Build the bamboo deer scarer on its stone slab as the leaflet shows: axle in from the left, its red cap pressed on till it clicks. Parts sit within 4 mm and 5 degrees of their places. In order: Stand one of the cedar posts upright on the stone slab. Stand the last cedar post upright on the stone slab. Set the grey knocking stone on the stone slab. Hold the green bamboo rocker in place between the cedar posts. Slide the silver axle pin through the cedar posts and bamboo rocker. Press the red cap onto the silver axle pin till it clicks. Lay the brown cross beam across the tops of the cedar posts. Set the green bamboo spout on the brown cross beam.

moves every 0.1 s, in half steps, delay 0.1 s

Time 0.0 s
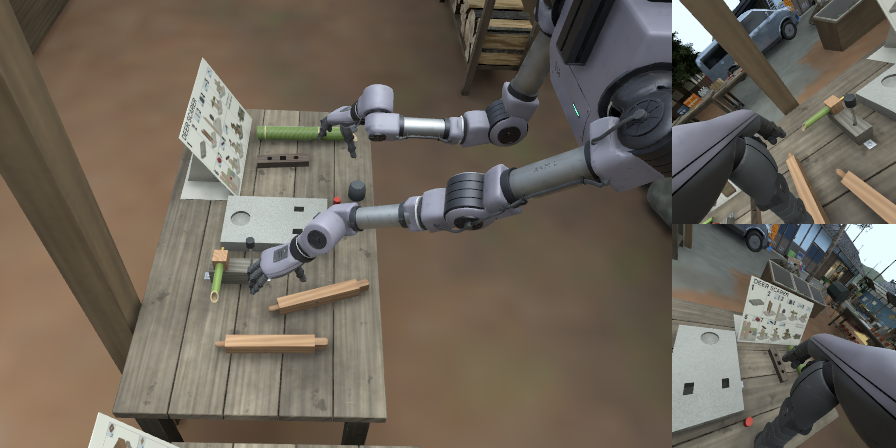C550 R514755533498600500426499567096t515488623i526605624m505606625r484606622l460602603e614708504 L479773431500600500600500500096t515512623i526395624m505394625r484394622l460398603e574688419

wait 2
Lr501511501l500502501
Lr504542494l505524507
Lr505563467l511553495
Lr504552447l512561468
Lr501525456l508541453
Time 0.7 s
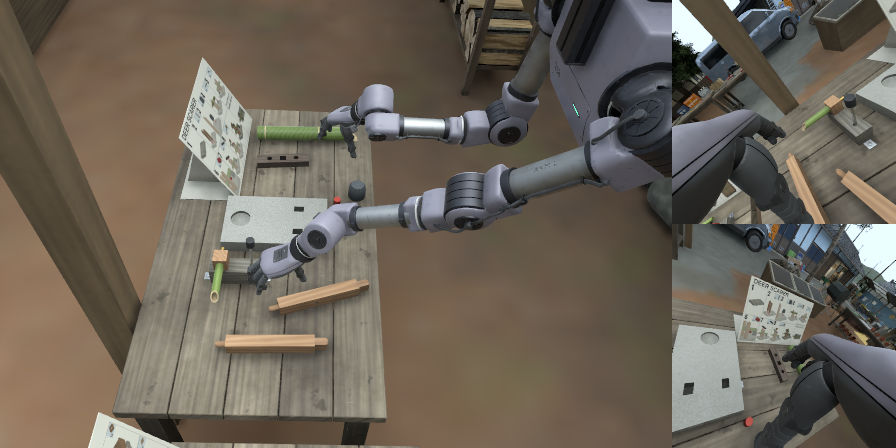C550 R514755533498600500426499567096t515488623i526605624m505606625r484606622l460602603e614708504 L479773431500600500600500500096t515512623i526395624m505394625r486421621l463411608e574688419

Lr500505477l502512464
Lr500501493l499499484
Lr500500495l500499494
Ll500500496
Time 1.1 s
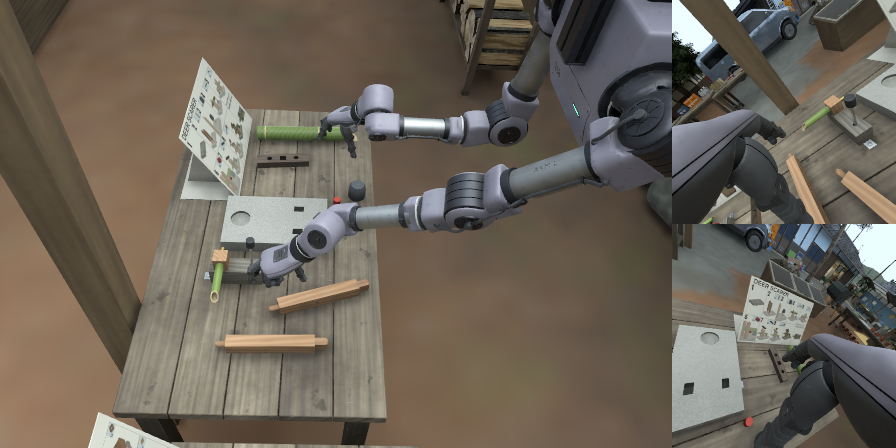C550 R514755533498600500426499567096t515488623i526605624m505606625r484606622l460602603e614708504 L479773431500600500600500500096t515512623i526395624m505394625r489461570l473462563e574688419

Rr501490501l500498501
Rr504458494l505476507
Rr505436467l511447495
Rr504447447l512439468
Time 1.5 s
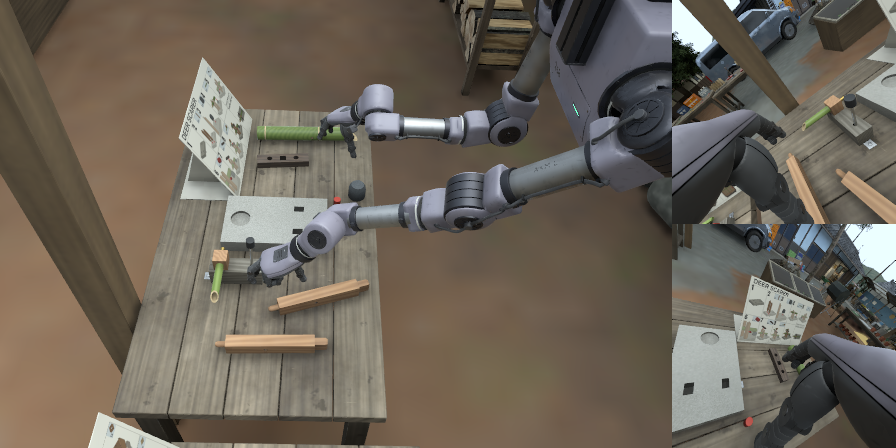C550 R514755533498600500426499567096t515488623i526605624m505606625r485592623l461597606e614708504 L479773431500600500600500500096t515512623i526395624m505394625r489460567l473462560e574688419

Rr501475456l508459453
Rr500496477l502488464
Rr500499493l499501484
Rr500500495l500501494
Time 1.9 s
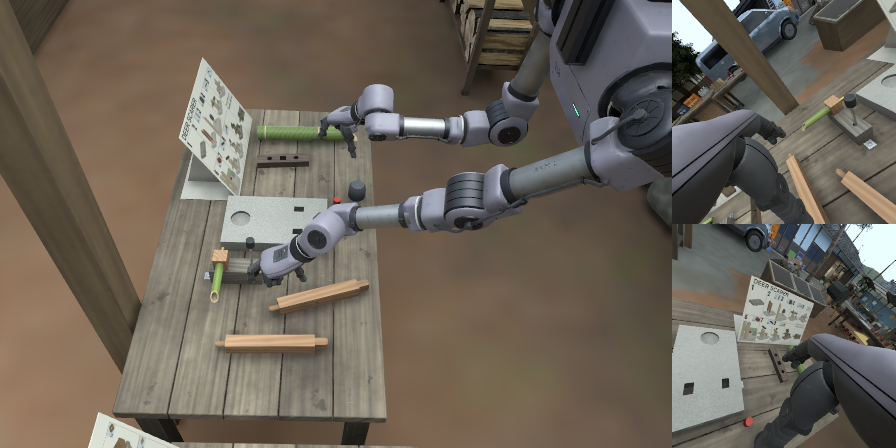C550 R514755533498600500426499567096t515488623i526605624m505606625r489540572l473536566e614708504 L479773431500600500600500500096t515512623i526395624m505394625r489460567l473462560e574688419

Rl500500496 L498502480498498501500
L497506451494496501500
L497506423490494506500
Rr500500499 L498502406486492513500
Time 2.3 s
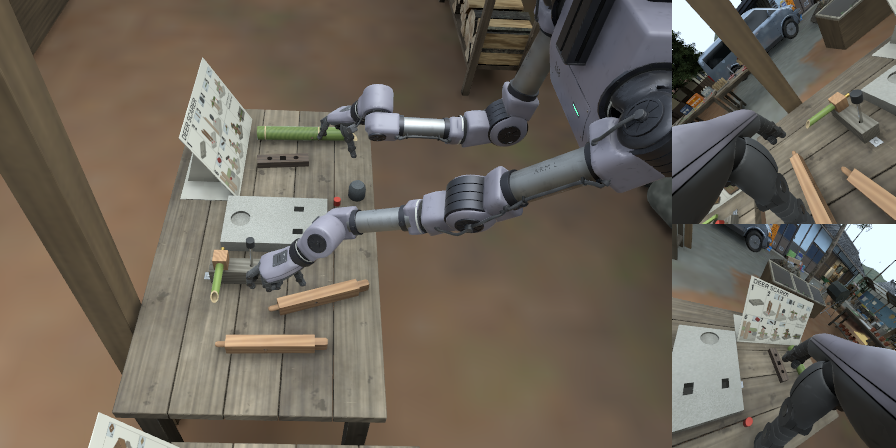C550 R514755533498600500426499567096t515488623i526605624m505606625r489540567l473538560e614708504 L479774426500600498600501501096t515512623i526395624m505394625r489460567l473462560e574689417

L504498396485488518500
L506496395484488521500
L511494396484492523500
L517492398484494523500
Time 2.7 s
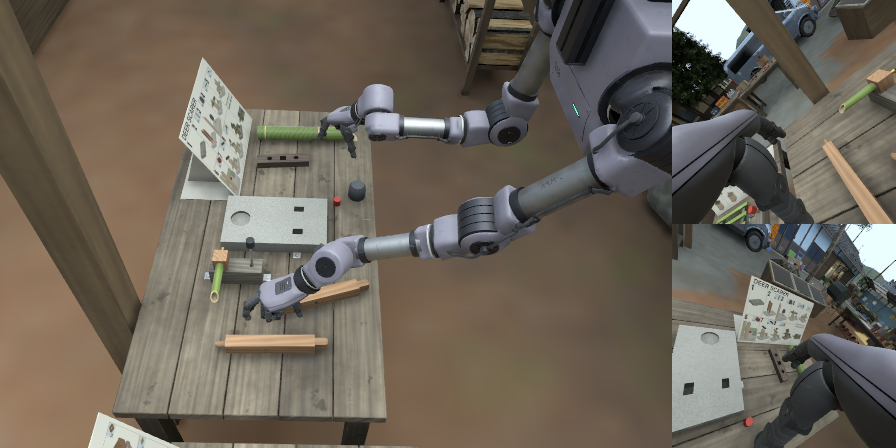C550 R514755533499600500426499567096t515488623i526605624m505606625r489540566l473538560e614708504 L479774404488598487599513508096t515512623i526395624m505394625r489460567l473462560e581696408

L529494399483498522500
L539492401481504523500
L550496408482510517500
L564502412481516511500
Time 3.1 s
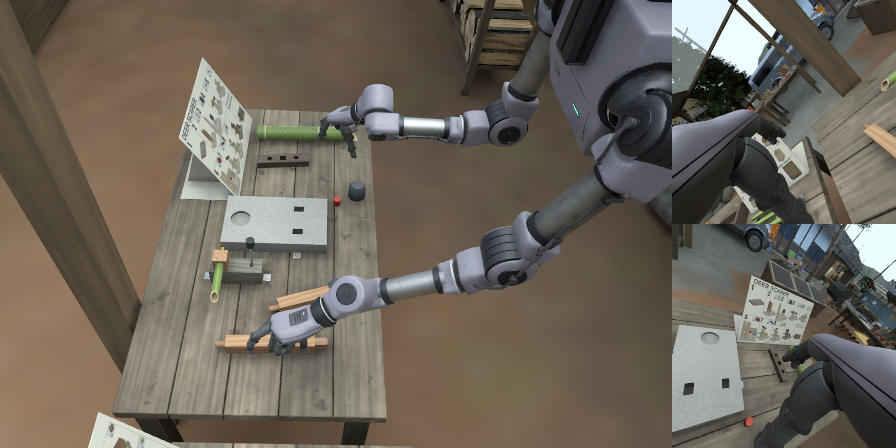C550 R514755533499600500426499567096t515488623i526605624m505606625r489540566l473538560e614708504 L484771381472592474595531506096t515512623i526395624m505394625r489460567l473462560e594703396

L572504421482520506500
L580506428484522500500
L572506441486520496500
L551504464491516496500
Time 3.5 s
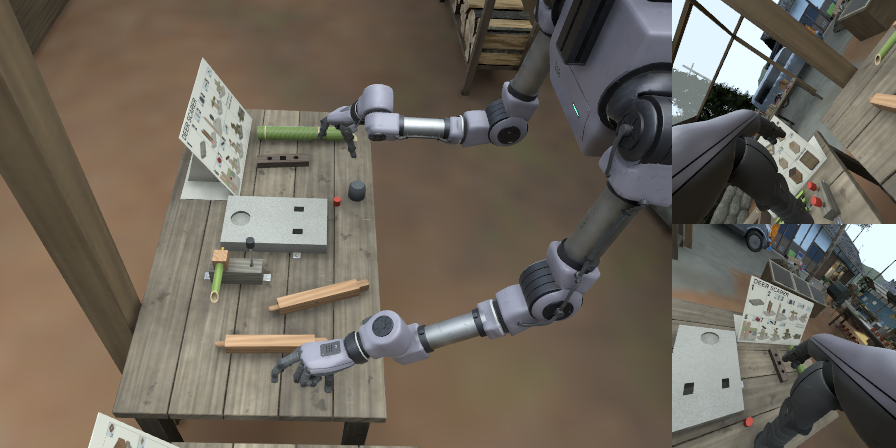C550 R514755533499600500426499567096t515488623i526605624m505606625r489540566l473538560e614708504 L499772363463587466593535488096t515512623i526395624m505394625r489460567l473462560e612707380

L536502474494512497500
L534502475494510497500
L534502475493512495500e529490458
L529500483495512496500e523482440
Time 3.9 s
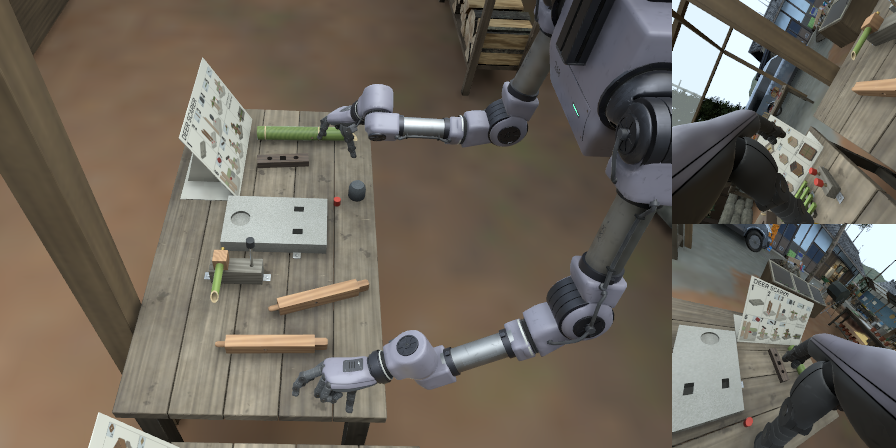C550 R514755533499600500426499567096t515488623i526605624m505606625r489540566l473538560e614708504 L509773356462586465592531477096t515512623i526395624m505394625r489460567l473462560e621706372

L527500482497508495500e518478436
L527504482496506493500
L526500485497508495500
L524500490499508494500
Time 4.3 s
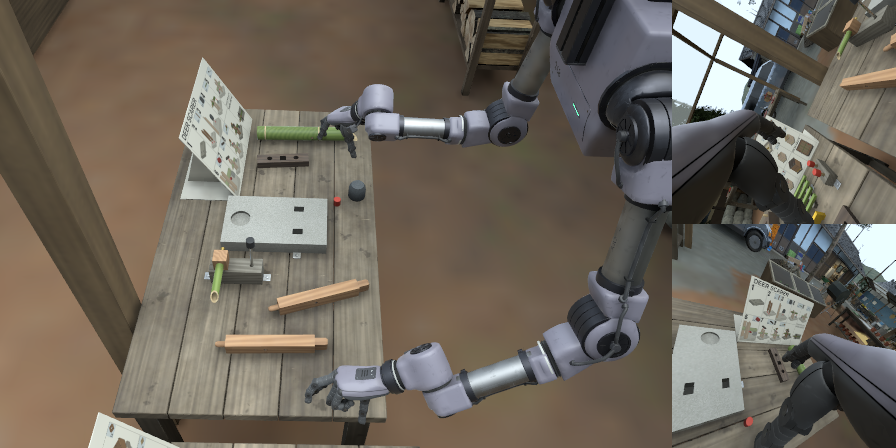C550 R514755533498600500426499567096t515488623i526605624m505606625r489540566l473538560e614708504 L515773351463585463591526469096t515512623i526395624m505394625r489460567l473462560e626702361

L521498488498508497500e519498496
L522500487496508498500e521498500
L538500482494514494500e528490484
L558494473491524489500e542474461
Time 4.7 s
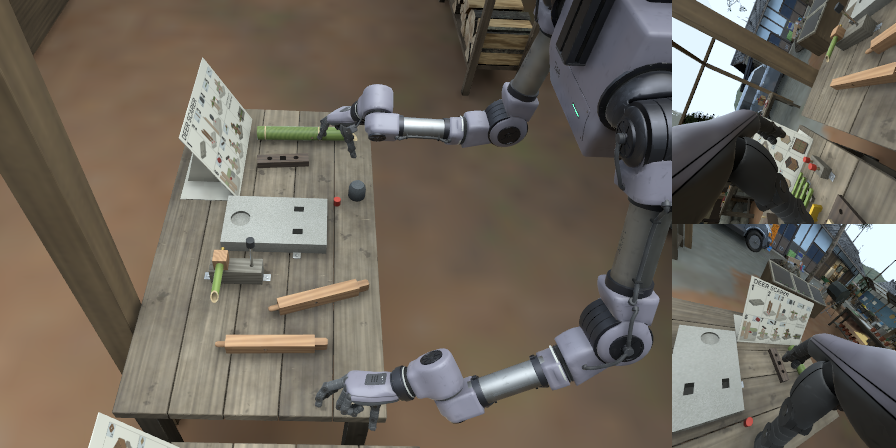C550 R514755533499600500426499567096t515488623i526605624m505606625r489540566l473538560e614708504 L520773349464586464590522463096t515512623i526395624m505394625r489460567l473462560e630701359

L572488469489530485500
L576484476491532484500
L570482485492532486500
L564480490494534485500
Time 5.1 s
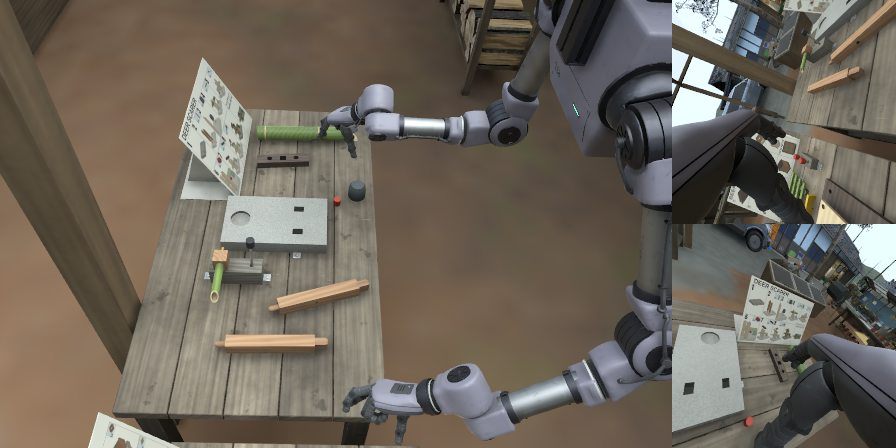C550 R515755533499600500426499567096t515488623i526605624m505606625r489540566l473538560e614708504 L533771344465587465583512446096t515512623i526395624m505394625r489460567l473462560e641694348

L561478497496534486500
L557476502498534489500
L557474511501536490500
L553470515501536490500
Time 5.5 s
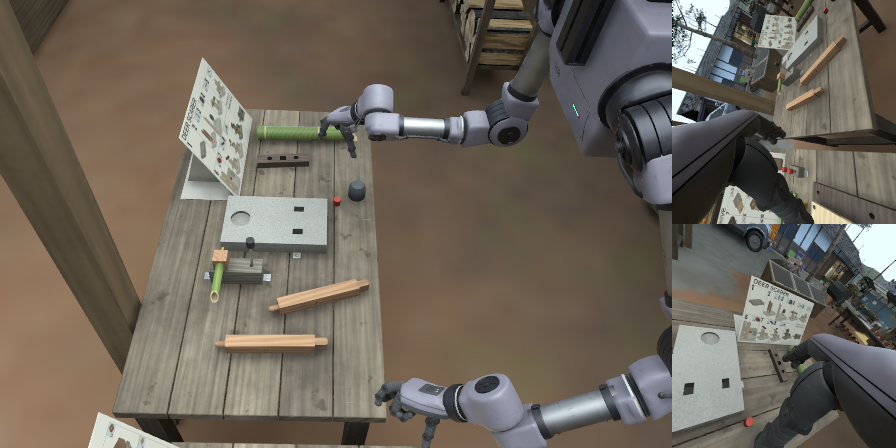C550 R514755533499600500426499567096t515488623i526605624m505606625r489540566l473538560e614708504 L549766343465589471565501424096t515512623i526395624m505394625r489460567l473462560e648683337

L550470517502534492500
L546470519505532493500
L536476518506528494500
L524482514505520497500
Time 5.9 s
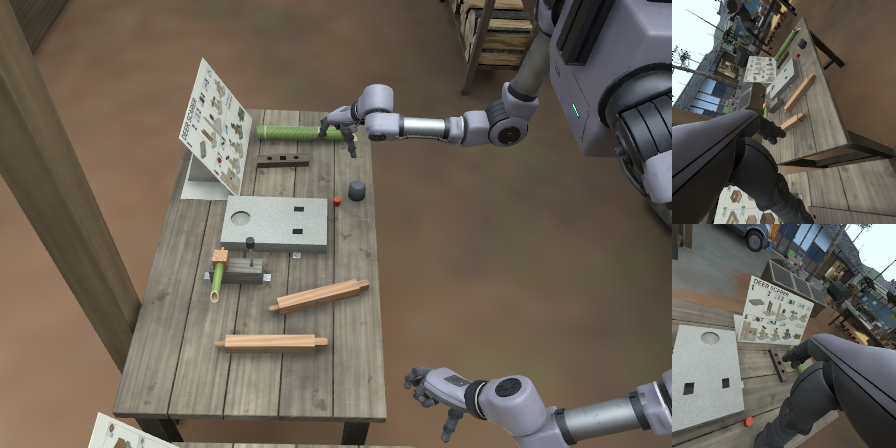C550 R515755533499600500426499567096t515488623i526605624m505606625r489540566l473538560e614708504 L560759347465592482543499410096t515512623i526395624m505394625r489460567l473462560e652672329

L512490509502510499500
hold
hold
hold
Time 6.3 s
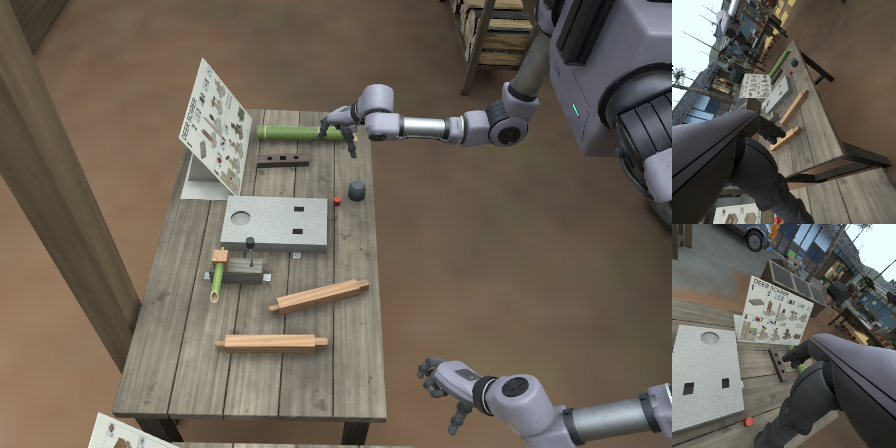C550 R514755533498600500426499567096t515488623i526605624m505606625r489540566l473538560e614708504 L564756350464593487534500406096t515512623i526395624m505394625r489460567l473462560e652668326

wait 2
L502500499 B505497496
B514491490
B523483483
B532477477
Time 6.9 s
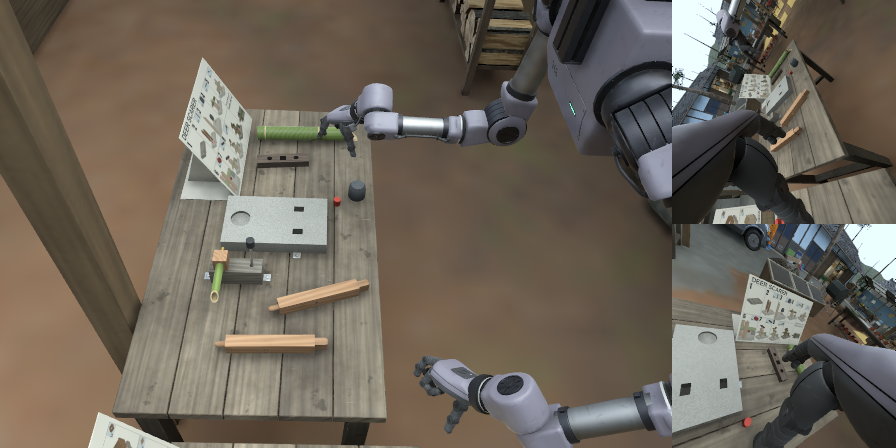C550 R514755536499600500427499568096t515488623i526605624m505606625r489540566l473538560e613708506 L560757352464593488532500405096t515512623i526395624m505394625r489460567l473462560e648668328

B539472472
B545468467
B549464464
B552462462
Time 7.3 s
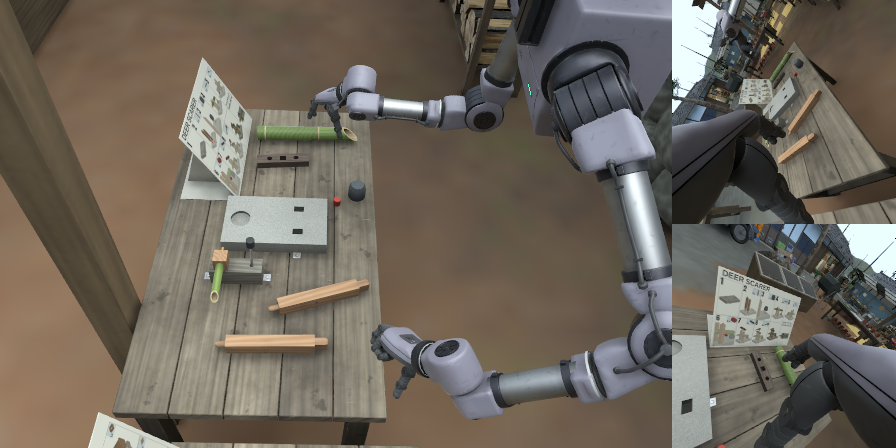C550 R505755558498600500433499574096t515488623i526605624m505606625r489540566l473538560e601708519 L536756371463593491524500403096t515512623i526395624m505394625r489460567l473462560e622668339

B553462461
B552463461
B549464464
B543468468
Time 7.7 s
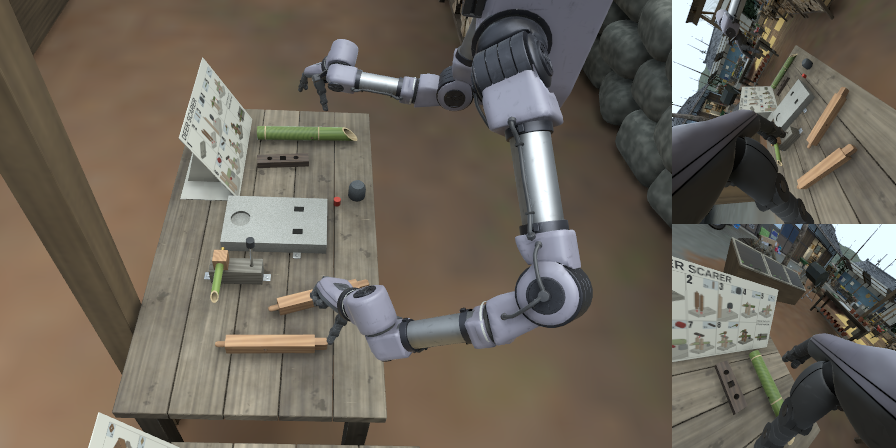C550 R496755590498600500442499581096t515488623i526605624m505606625r489540566l473538560e587708540 L505756400462593495513500401096t515512623i526395624m505394625r489460567l473462560e586668358

B538472472
B530479477
B522485484
B512492491
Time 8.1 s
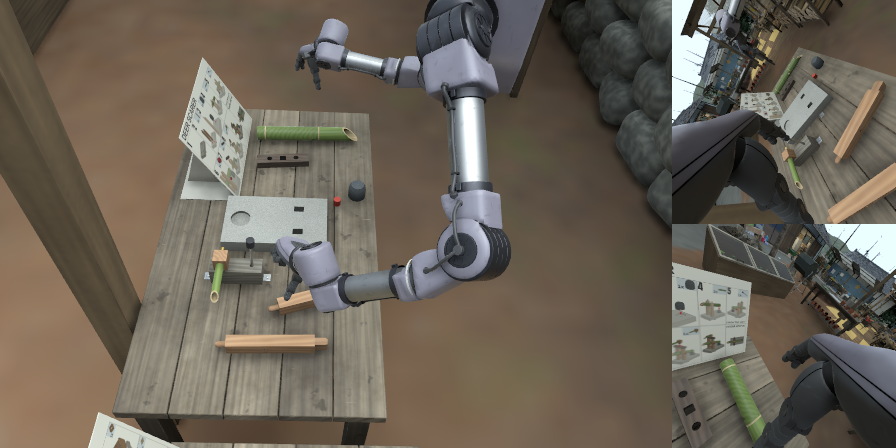C550 R492755614498600500449499586096t515488623i526605624m505606625r489540566l473538560e579708557 L484757425462593498504500400096t515512623i526395624m505394625r489460567l473462560e562668376

hold
hold
hold
hold
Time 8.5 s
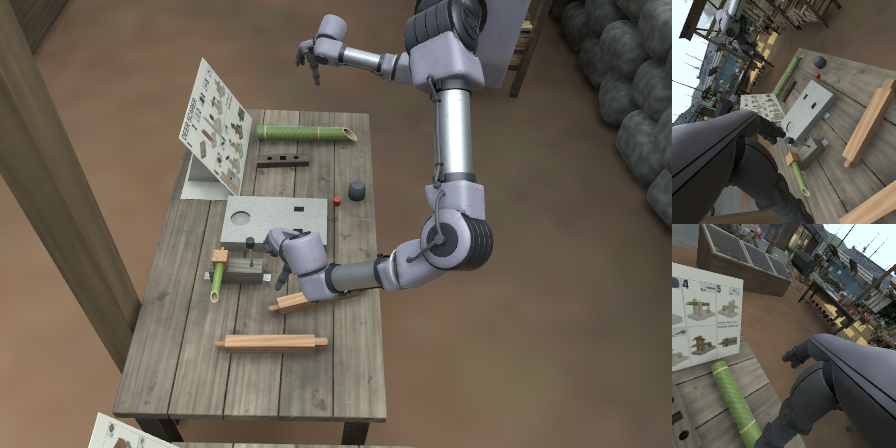C550 R491755618499600500451499587096t515488623i526605624m505606625r489540566l473538560e577708559 L481757429462593499502500400096t515512623i526395624m505394625r489460567l473462560e557668379

hold
hold
R500502500 L500502500
R500510500e500510500 L500510500e500510500
R500520500e500522500 L500520500e499520498
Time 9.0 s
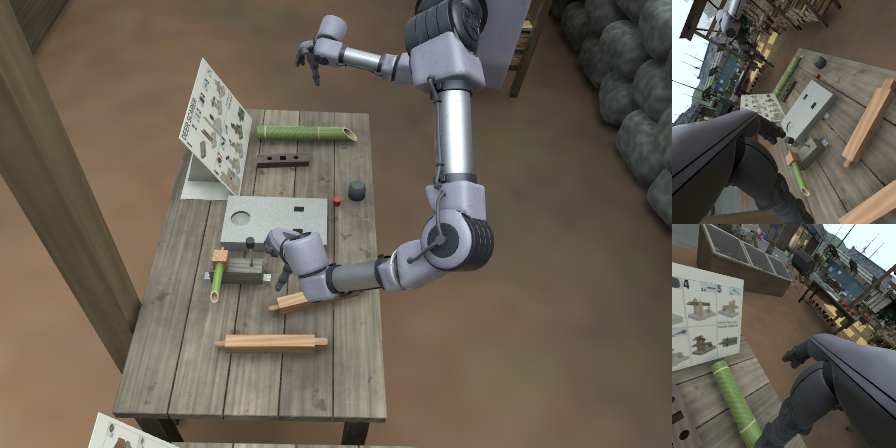C550 R491755618499600500451499587096t515488623i526605624m505606625r489540566l473538560e577708559 L481757429462593499503500400096t515512623i526395624m505394625r489460567l473462560e558668379

R500532500e500534500 L500532500e499532498
R500542500e500540500 L500542500e501544502
R500552500e500542500 L500552500e504554507
R500550500e500540500 L500550500e504552507
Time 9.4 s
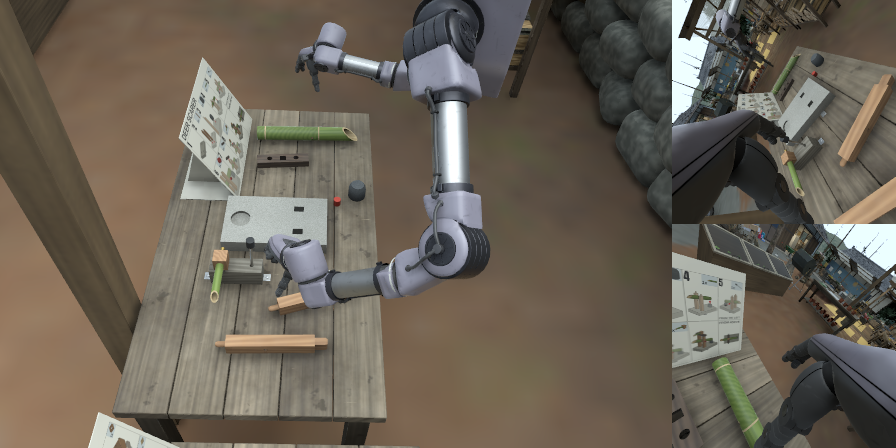C550 R491762618499600500451499587096t515488623i526605624m505606625r489540566l473538560e577715559 L481764429462593499503500400096t515512623i526395624m505394625r489460567l473462560e558675379

R500546500e500540500 L501546502e502546503
R500540500e500540500 L500540500e500540500
R500536500e500540500 L500536500e498536497
R500538500e500540500 L500538500e498536497
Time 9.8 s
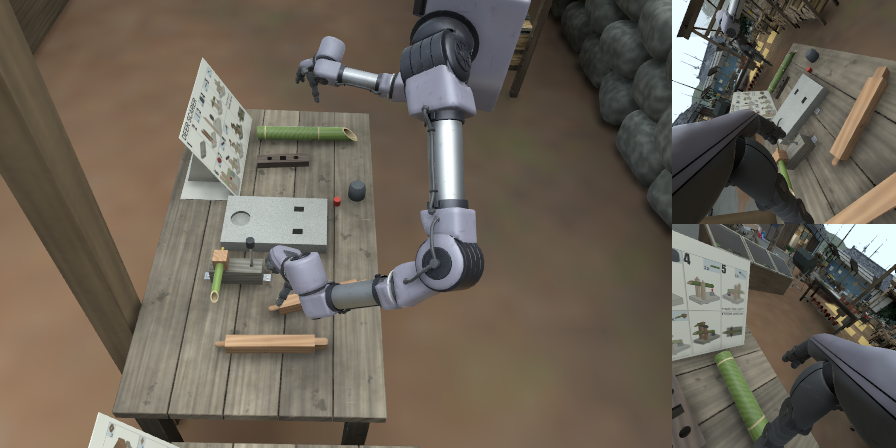C550 R491772618499600500451499587096t515488623i526605624m505606625r489540566l473538560e577724559 L481774429462593499503500400096t515512623i526395624m505394625r489460567l473462560e558686380

R500538500e500540500 L500540500e499538498
R500540500e500542500 L500540500e500540500
R500542500e500540500 L500542500e500542500
R500542500e500540500 L500540500e500540500
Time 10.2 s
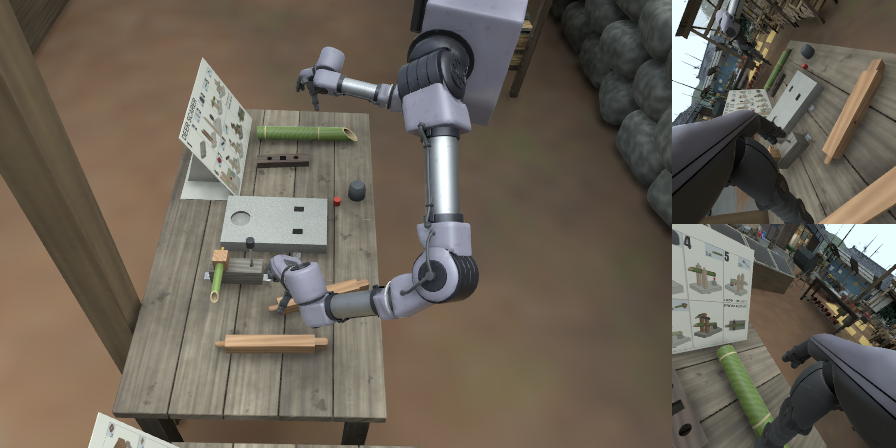C550 R491780618499600501451499587096t515488623i526605624m505606625r489540566l473538560e577733559 L481782429462593499503500400096t515512623i526395624m505394625r489460567l473462560e558695380

R500538500e500540500 L500538500e499538498
R500538500e500540500 L500538500e499538498
R500540500e500540500 L500540500e500540500
R500536500e500540500 L500536500e498536497
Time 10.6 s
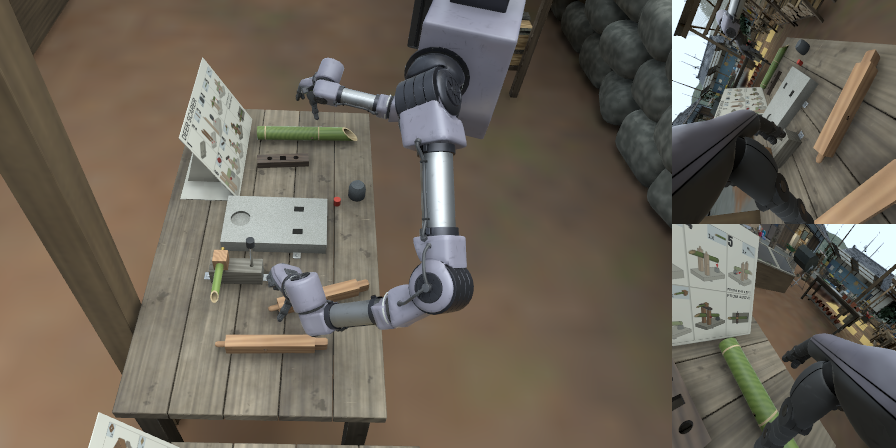C550 R491790618499600500451499587096t515488623i526605624m505606625r489540566l473538560e577742559 L481792429462593499503500400096t515512623i526395624m505394625r489460567l473462560e558704380

R500524500e500540500 L500526500e496524489
R500512500 L500512500
hold
hold
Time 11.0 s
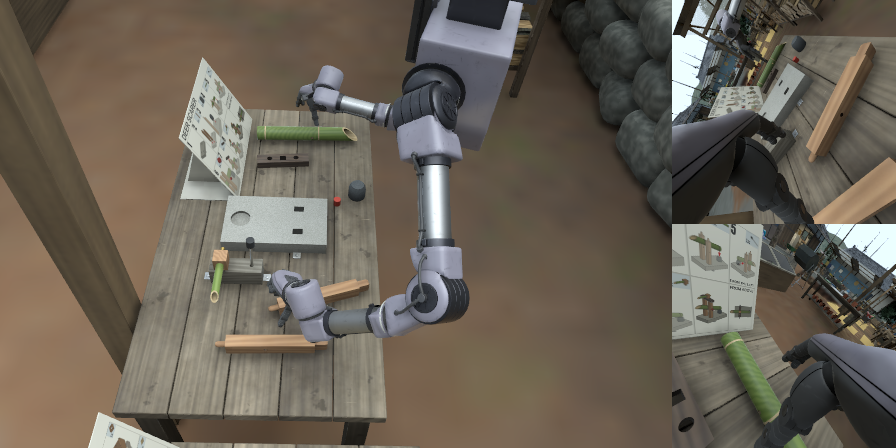C550 R491796618499600500451499587096t515488623i526605624m505606625r489540566l473538560e577749559 L481797429462593499503500400096t515512623i526395624m505394625r489460567l473462560e557709378

hold
hold
R525492488506494506500 L484518481t500498501i500502501m500502500
R553484476512486512500 L469538463t500495501i499505501m500506500
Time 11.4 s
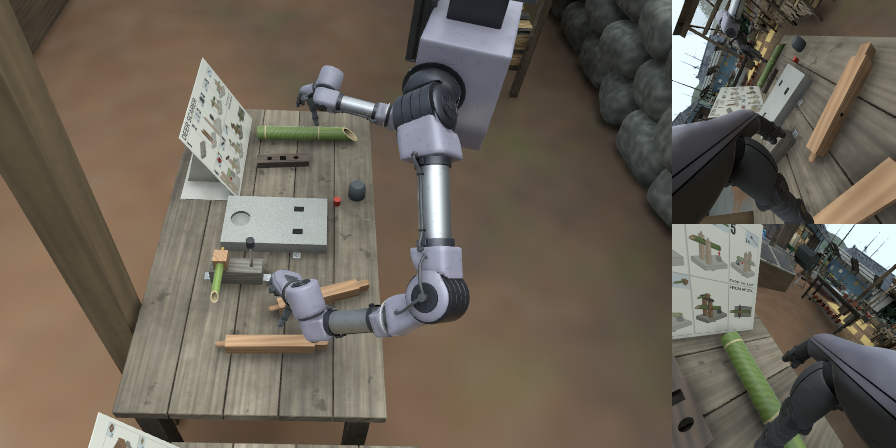C550 R491796618499600501451499587096t515488623i526605624m505606625r489540566l473538560e577749559 L481797429462593499502500400096t515512623i526395624m505394625r489460567l473462560e557709379

R580482467515480514500 L464548454t500492501i499508501m500509500
R588476465517478518500 L461550453t500490501i499510500m500510500
R590474464518476519500 L463552461t500489500i499510500m500511500
R592474463518476519500 L472550472t500489500i499510500m500511500
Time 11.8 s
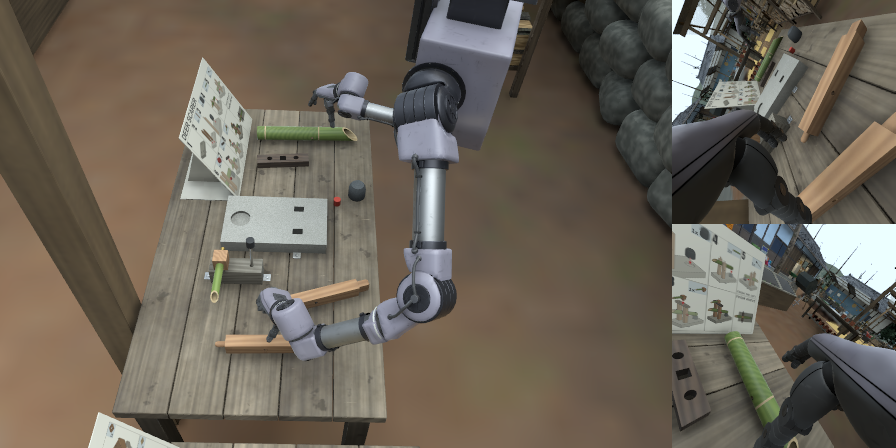C550 R504792613489599509442486580096t515488623i526605624m505606625r489540566l473538560e599748551 L474805421462593499502500400090t515506624i525402626m505401625r489460567l473462560e554719386

R588476465517478518500 L486530487t500489500i499510500m500511500
R579476465517478518500 L495510496t500495500i500502500m500502500r500500499
R561480469514480515500 Lt501480499i499509500m500509499r500500498l500500498
R544486476512486512500 Lt500498500i500501500m500502500r500500499l500501500
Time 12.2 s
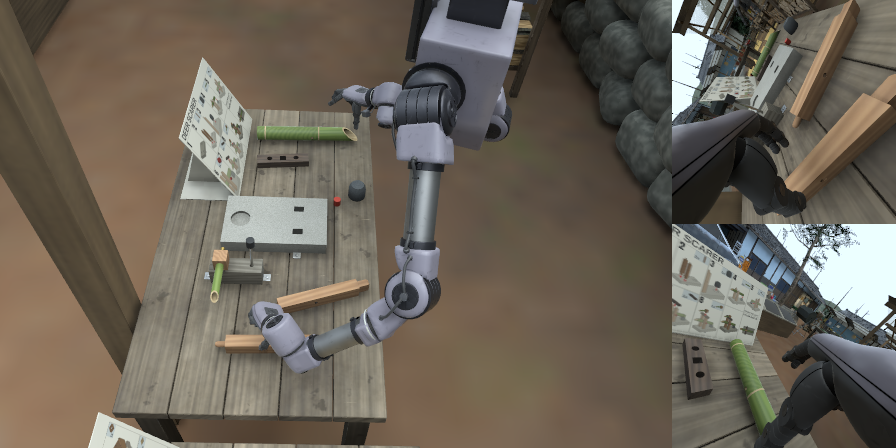C550 R524785605472594521432465564096t515488623i526605624m505606625r489540566l473538560e627739545 L469814416462593499502500400062t515492624i524415626m505414625r489460566l473462560e550725391

R529488486509490511500 Lt500498500i500504500m500504500l500500501
R523490484507490508500 Lt499505500r500500501l500500501
R521492485506490506500 Lm500501500
R517492485506490506500
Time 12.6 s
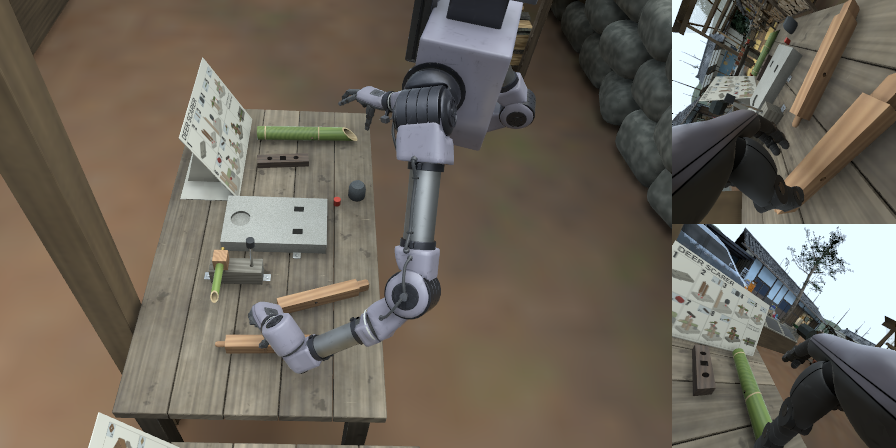C550 R531782601463590525429456555096t515488623i526605624m505606625r489540566l473538560e640731550 L469814416462593499502500400054t515487624i524418626m505418625r489460565l473463560e550725391

R515492489505490509500
R514492487505490509500
R513490486507490508500
R510488482508490509500
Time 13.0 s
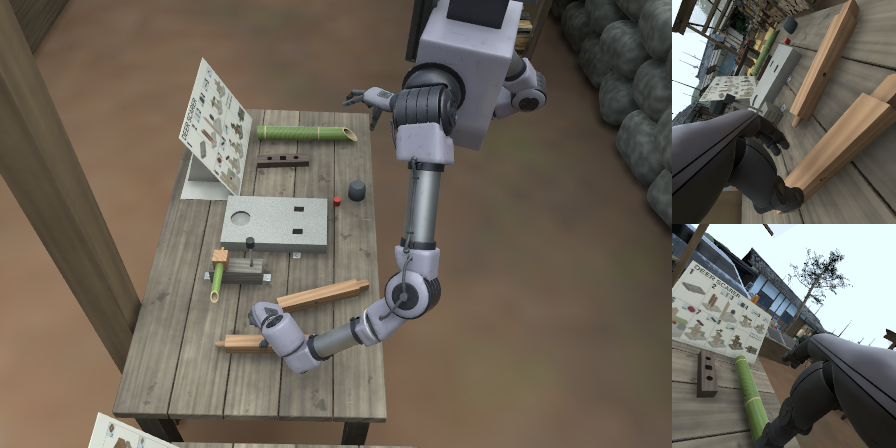C550 R535780598457586526428449547096t515488623i526605624m505606625r489540566l473538560e648724561 L469814416462593499502500400054t515487624i524418626m505418625r489460566l473463560e550725391

R507490484507490508500
R505494488503492505500
R501496495502496503500 L500500500
hold
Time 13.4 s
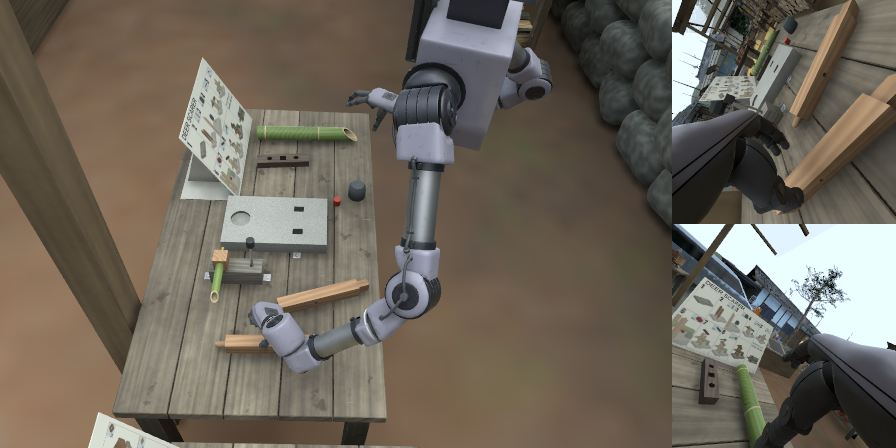C550 R536778595451583527428444540096t515488623i526605624m505606625r489540566l473538560e651720568 L469814416462593499502500400054t515487624i524418626m505418625r489460566l473463560e550725391

hold
hold
hold
L497512499
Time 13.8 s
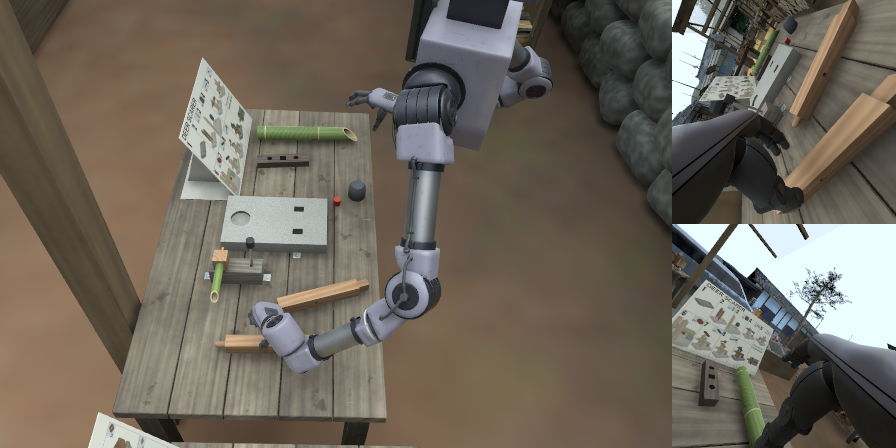C550 R536778595450582527428443539096t515488623i526605624m505606625r489540566l473538560e651719569 L469814416462593499503500400054t515487624i524418626m505418625r489460566l473463560e550725391

L493528500
L489544502499500498500
L488552500
L489548502
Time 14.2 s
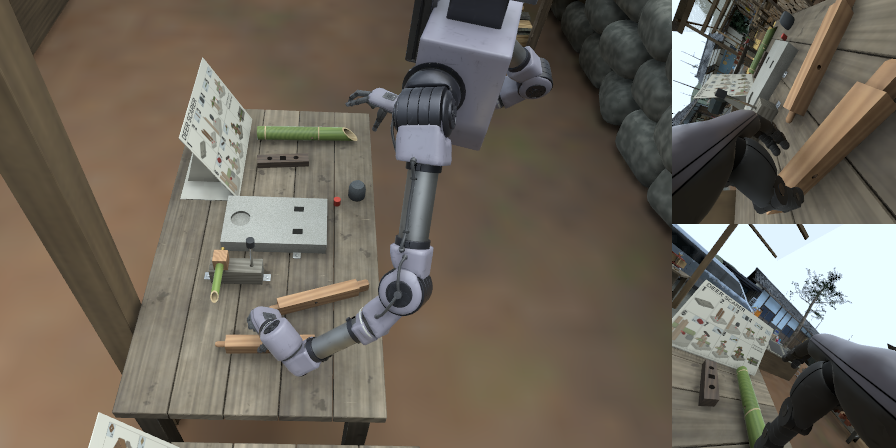C550 R536778595450582528428443539096t515488623i526605624m505606625r489540566l473538560e651719568 L468821416463593499502500400054t515487624i524418626m505418625r489460566l473463560e547729396

L492536502t500498500i500502500m500502500
L496522500t500495500i500505500m500505500
L499512498
L499504498t500496500i500505500m500505500
